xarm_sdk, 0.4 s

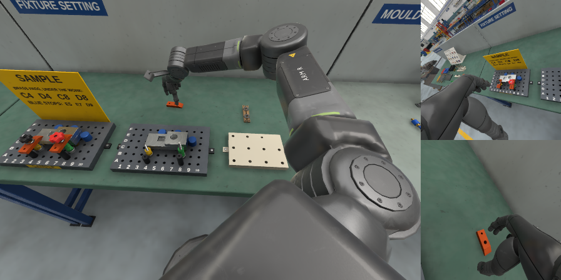R 631 -293 82, 0 0 -100, 99 -12 0, 69, tips 15 5 124, 24 88 126, 6 89 125, -10 41 65, -22 39 59. L 429 165 429, 0 0 -100, -100 0 0, 96, tips 15 12 123, 21 -106 124, 4 -106 125, -13 -107 122, -28 -104 102. Base. Head -38 51. Camera 58 -47 546, 48 -39 -79, -62 -79 1
right.set_servo_cartesian([631.4, -292.6, 82.2, -179.8, -0.2, 83.2])
right.set_gripper_position(612)
right.move_thumb(14.9, 4.6, 124.4)
right.move_index(23.9, 88.5, 125.8)
right.move_middle(6.3, 89.0, 125.4)
right.move_ring(-9.7, 40.7, 65.5)
right.move_little(-21.6, 39.4, 59.1)
left.set_servo_cartesian([428.8, 164.7, 429.3, 179.8, 0.1, -89.9])
left.set_gripper_position(850)
left.move_thumb(15.1, 12.0, 123.1)
left.move_index(21.1, -105.7, 124.2)
left.move_middle(4.0, -106.2, 125.3)
left.move_ring(-12.5, -106.9, 121.5)
left.move_little(-28.1, -104.4, 102.2)
base.move(0.0, 0.0, 0.0)
head.move(-38.2, 51.2)

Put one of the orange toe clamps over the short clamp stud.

right.set_servo_cartesian([652.3, -305.5, 65.1, -180.0, 0.0, 64.4])
right.set_gripper_position(613)
right.move_index(24.0, 89.1, 125.9)
right.move_middle(6.1, 89.0, 125.5)
right.move_ring(-9.8, 40.8, 65.3)
right.move_little(-21.4, 39.4, 58.8)
left.set_servo_cartesian([428.9, 164.9, 429.4, 179.8, 0.1, -89.9])
base.move(0.1, 0.1, 0.0)
